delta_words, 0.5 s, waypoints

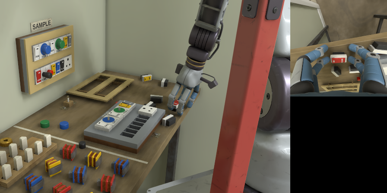R 145 464 1002, -18 98 11, -53 0 -85, 53, tips 18 -34 147, 18 34 147, -18 33 146, -18 -33 146. Base. Camera 1265, 2 40 92, 100 -5 0

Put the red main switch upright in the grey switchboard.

R left 3 up 6 tipnear 7 tipright 10 open 1t500500500m500501501r500499500 B500500500
